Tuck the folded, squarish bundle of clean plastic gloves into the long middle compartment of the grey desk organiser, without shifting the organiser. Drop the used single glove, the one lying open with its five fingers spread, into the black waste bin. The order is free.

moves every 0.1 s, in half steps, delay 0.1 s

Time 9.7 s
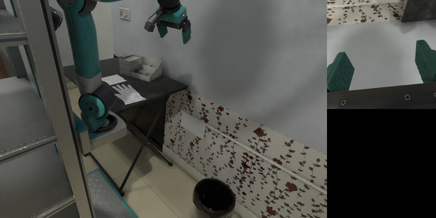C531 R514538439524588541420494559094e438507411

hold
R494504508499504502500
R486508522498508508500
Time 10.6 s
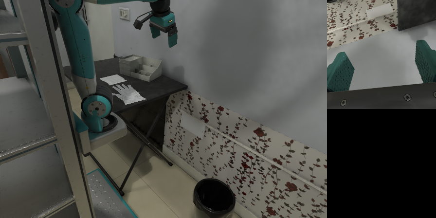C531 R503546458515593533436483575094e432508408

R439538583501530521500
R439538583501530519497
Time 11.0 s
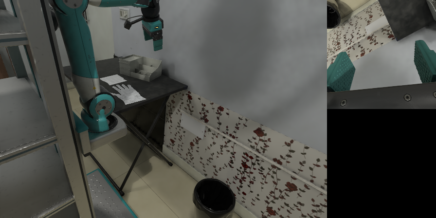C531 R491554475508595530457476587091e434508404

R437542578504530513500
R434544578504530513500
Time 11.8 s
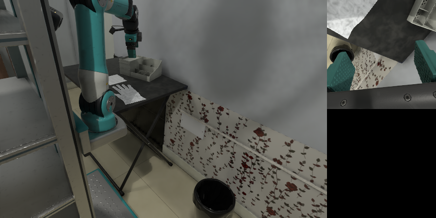C531 R464572507503595530504470595091e444507416

R433548576501530516500
R434546574501528516500
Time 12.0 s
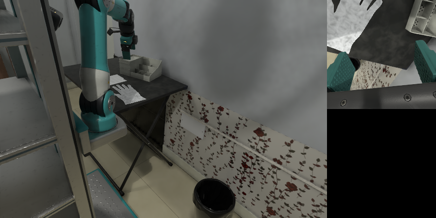C531 R457577515501596529516471594091e445508424

R434548574500528518500
R433550576500530518500
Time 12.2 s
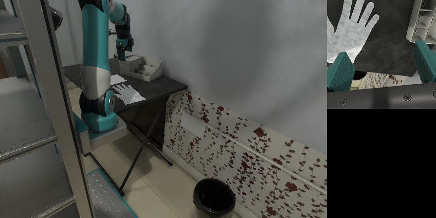C531 R450582522499596529527472592091e445510431

R435550572499530520500
R434552574498530521500
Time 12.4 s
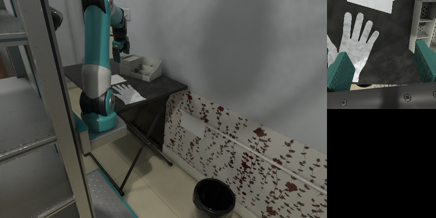C531 R443587530496596529539475589091e444512440

R438554571497530523500
R439554570497530523500
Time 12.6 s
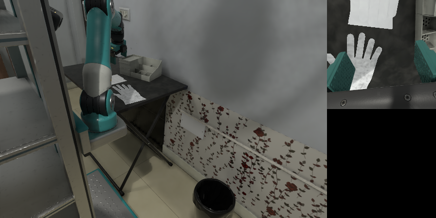C531 R437593537492596528550479584091e443516448

R444556563496528525500
R449556555493528526500
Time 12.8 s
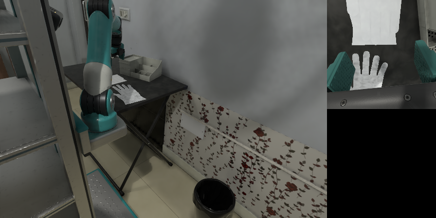C531 R430598544487595528560485578091e442520457

R461560545494524524500
R467564537494518520500
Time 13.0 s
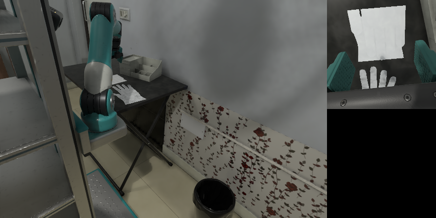C531 R425604550482595527569493572091e441525464

R480558526497512514500
R490546515
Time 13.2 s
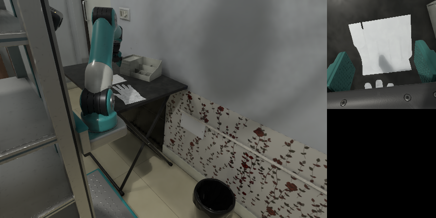C531 R422611553477594526573499568091e441530469

R496528507
R498512504500500500497
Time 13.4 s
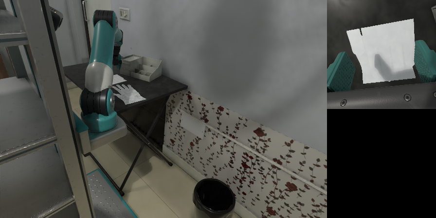C531 R421615554476593527574500567091e441533472

hold
hold
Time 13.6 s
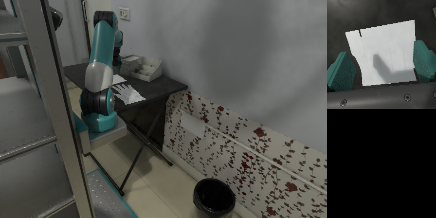C531 R421616555476593526574500567088e441533473

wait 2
R497514501
R494530503
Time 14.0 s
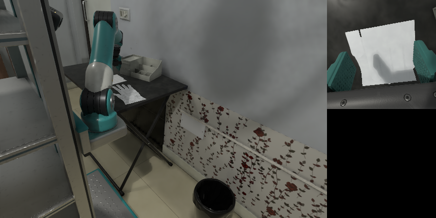C531 R421616555476593527574500567088e441533473

R491542504
R493542505
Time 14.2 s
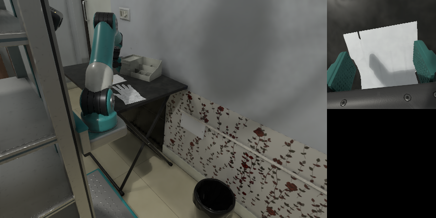C531 R420620555476593526574500567088e440535474

R495538502
R497530501
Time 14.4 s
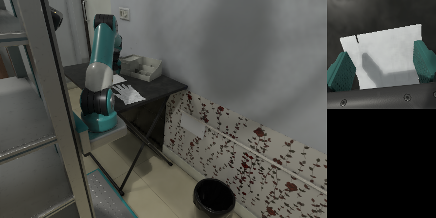C531 R420625556476593526574500567088e440537476

R497522501
R499516502
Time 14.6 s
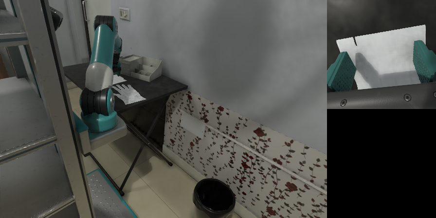C531 R419627556476593526574500567088e440538478

R500508500
hold
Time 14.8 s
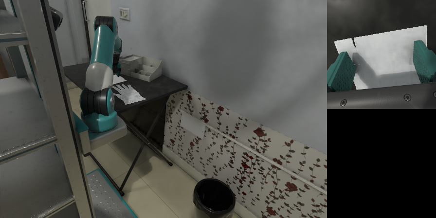C531 R419628556476593527574500567088e439539478

R500506500500500500490
R500506500500500500490
R501506498500500500490
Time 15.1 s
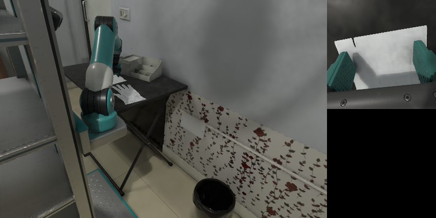C531 R419628556476593527574500567079e439539478

R501506498500500500490
R500506500500500500490
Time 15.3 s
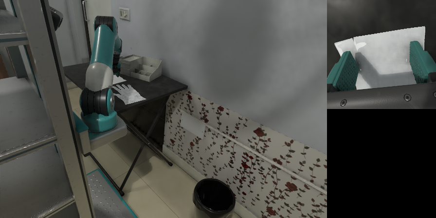C531 R419628556476593527574500567078e439539478

hold
R500506500498500499490
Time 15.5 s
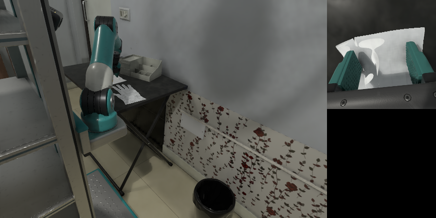C531 R419628556476593527574500567068e439539478

R501506498500500500490
R501506498500500500490
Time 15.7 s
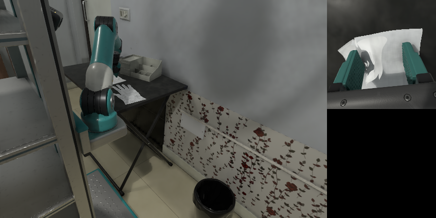C531 R419628556476593526574500567059e439539478

R500506500500500500490
R500506500500500500490
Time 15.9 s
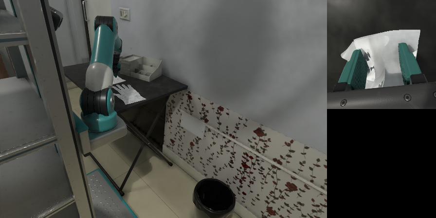C531 R419628556476593527574500567049e439539478

R500506500500500500490
R501506498500500500490
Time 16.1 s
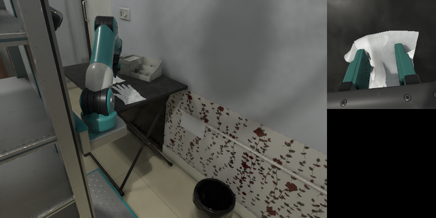C531 R419628556476593527574500567039e439539478

R500506500498500499490
R500506500498500499490
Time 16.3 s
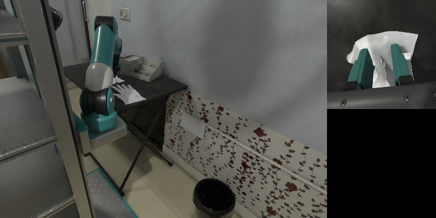C531 R419628556476593527574500567029e439539478

R500506500500500500490
R501506498500500500490
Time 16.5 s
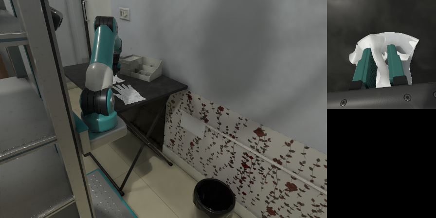C531 R419628556476593527574500567020e439539478

R501506498500500500490
R503508499500500500494
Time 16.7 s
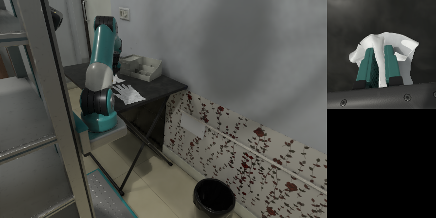C531 R419628556476593527574500567013e439539478

R503508499500500500494
R503510499498500499495
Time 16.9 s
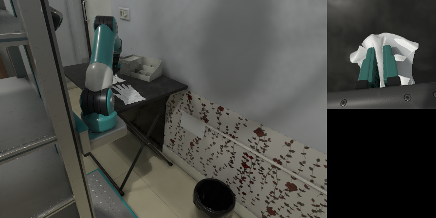C531 R419628556476593527574499567009e439539478

R500510500
hold
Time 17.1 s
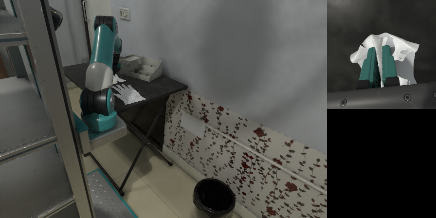C531 R419628556476593527574499567007e439539478

hold
hold
R501490498499500502500
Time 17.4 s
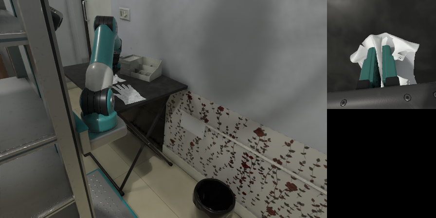C531 R419628556477593527574499567007e439539478

R502468496
R504436497
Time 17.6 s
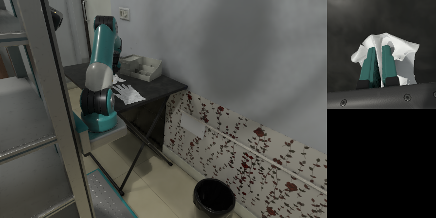C531 R419626556476593527574500567007e439538478

R509412496501500498500
R524406488499496493500
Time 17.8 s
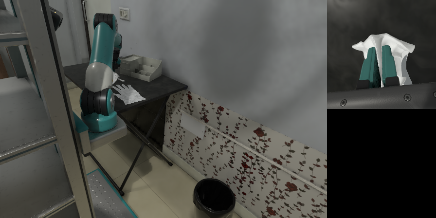C531 R420619555476593527574500567007e440536475

R545406478500494487500
R564418472501492485500
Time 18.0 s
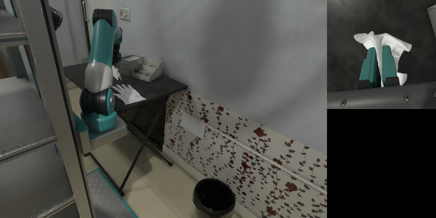C531 R423609554479594526573497569007e441531471

R576424472499492484500
R585434475498492486500
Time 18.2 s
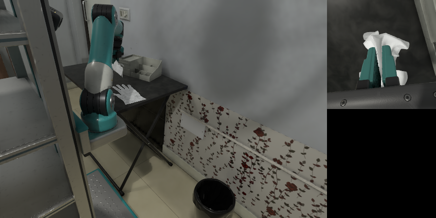C531 R430601551483595526570493571007e442527466

R590440484498494486500
R599448500500494487500
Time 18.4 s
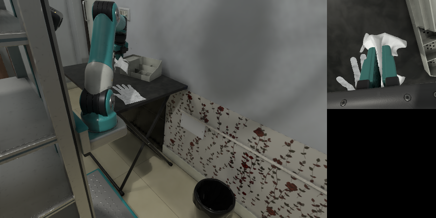C531 R439594548487596526568490572007e445524462

R598456520502492488500
R591472545507492490500
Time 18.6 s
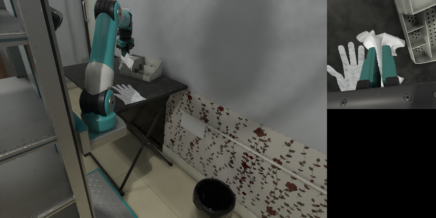C531 R449589549491596526566487574007e448522460

R582482568512490490500
R573496585514490491500
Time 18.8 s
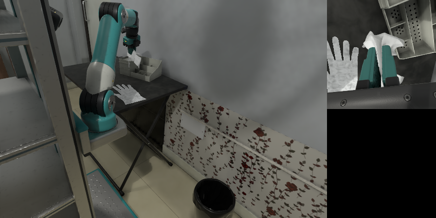C531 R458586554493596528563482575007e451524462

R560504592517492493500
R551512592519492494500
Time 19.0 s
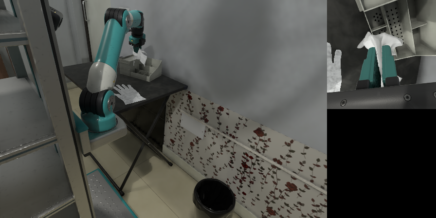C531 R466585563495594532560477577007e455530468

R539510581519492494500
R528508562514494494500
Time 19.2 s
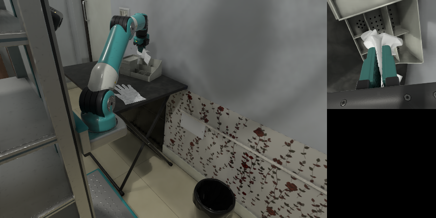C531 R471587572496592538557471577007e458537475

R518506543511496497500
R509502523
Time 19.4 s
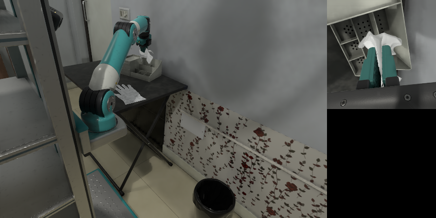C531 R473588578497591542555467577007e461544480

hold
R499500502503500499500
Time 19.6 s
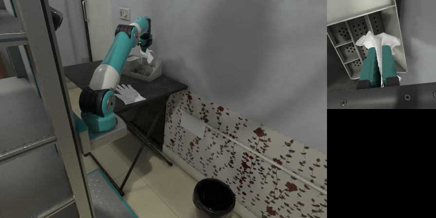C531 R474588579497590543555465576007e462547482

hold
hold
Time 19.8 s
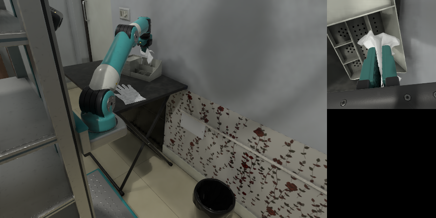C531 R474588579497590544555465576007e461547482

hold
hold
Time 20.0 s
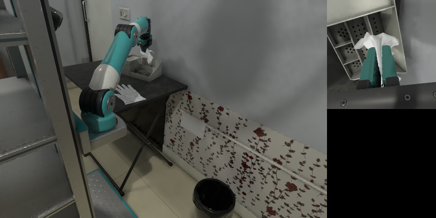C531 R474588580497590544555465576007e461546481

hold
hold
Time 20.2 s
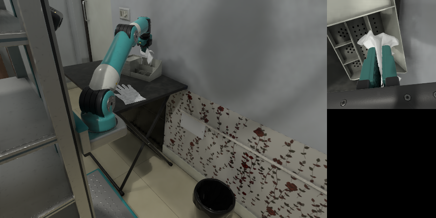C531 R474588580497590544555465576007e461546481

hold
hold
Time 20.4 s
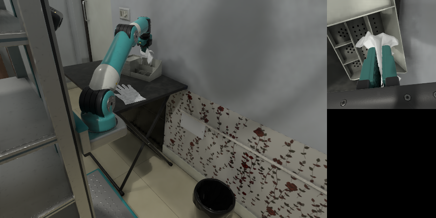C531 R474588580497590544555465576007e461546481

hold
hold
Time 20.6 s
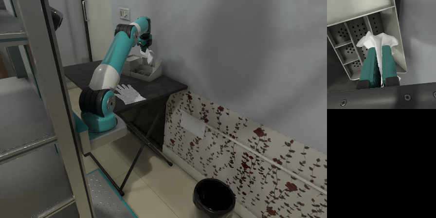C531 R474588580497590544555465576007e461546481

hold
hold
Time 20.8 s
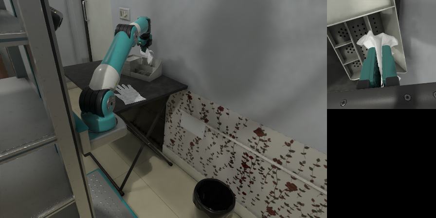C531 R474588580497590544555465576007e461546481

hold
hold
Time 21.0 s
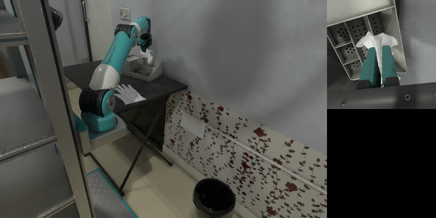C531 R474588580497590544555465576007e461546481

hold
hold
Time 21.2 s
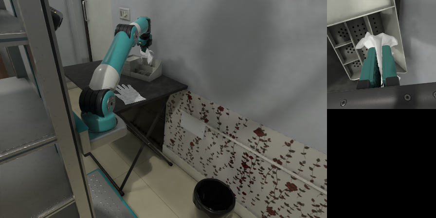C531 R474588580497590544555465576007e461546481

hold
hold
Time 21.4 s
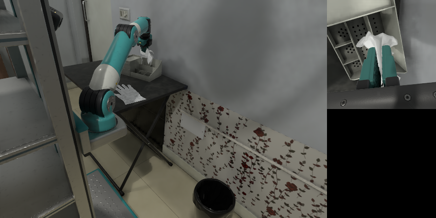C531 R474588580497590544555465576007e461546481

hold
hold
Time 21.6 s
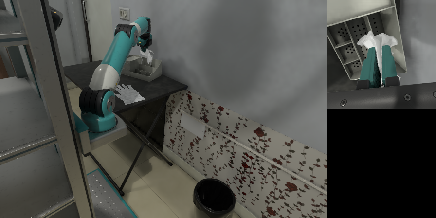C531 R474588580497590544555465576007e461546481

hold
R503516504497500501500
R503536508494500503500
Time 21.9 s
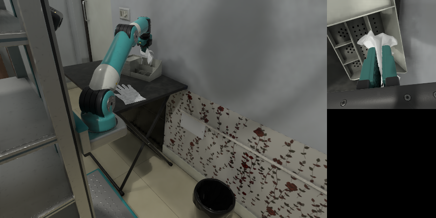C531 R474588580497590544555465576007e461546481

R504554509491498504500
R501558507491498504500
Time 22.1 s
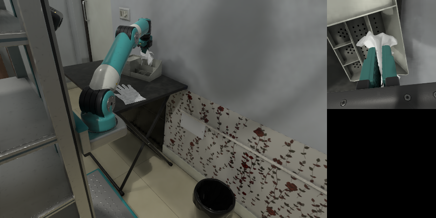C531 R474591580496591542555467577007e462549483

R497558501493498505500
R494556495492498507500
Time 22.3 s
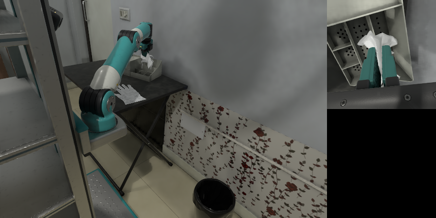C531 R475597581494592539555470578007e464554486

R490552488493496505500
R488552485493496505500
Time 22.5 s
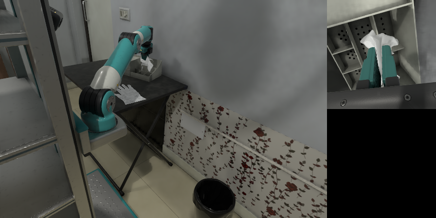C531 R474603581492593536555474579007e464556487

R487548486494498503500
R493550492494498503500
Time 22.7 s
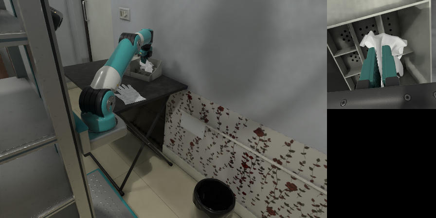C531 R473608579490593534554477581007e464556486

R496546498
R502544501496500503500
